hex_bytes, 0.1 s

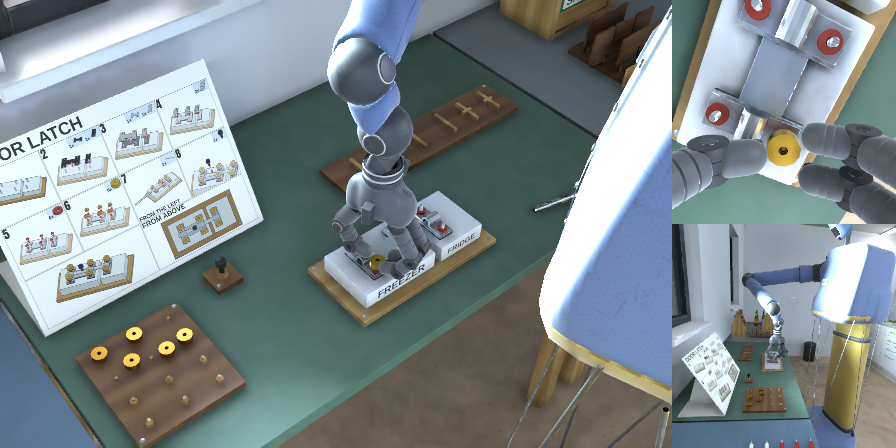R 74 1035 955, 0 100 -1, 86 0 -51, 21, tips 0 -23 159, 15 21 160, -15 21 161. Base. Camera 1111, 1 71 71, 100 -1 0

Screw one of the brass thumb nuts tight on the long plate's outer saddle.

8047F18028167F35C5DBD800800800800800800800800800800800800
